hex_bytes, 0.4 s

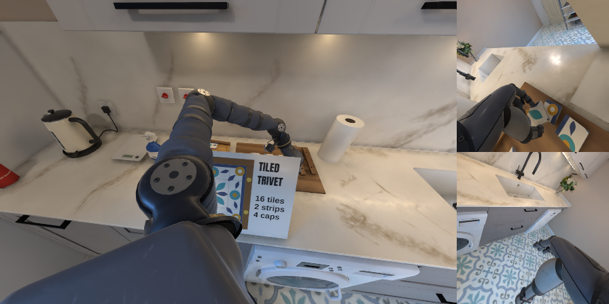R 521 323 -330, 0 100 0, 91 0 41, 96, tips 15 -12 123, 21 106 124, 4 106 125, -13 107 122, -28 104 102. L 271 538 443, 0 100 0, -84 0 54, 27, tips 15 -18 124, 15 -75 126, 7 -43 65, -10 -41 58, -21 -39 53. Base. Head 66 43. Camera 601, 0 68 73, 100 0 0

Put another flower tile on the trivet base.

800800800800800800000800800800800800800800800800800800800800800800916C9C7FF7EF7F570BE0B8008008008008008008007E57D67FE7F47EF7F97F07F0800800800800800
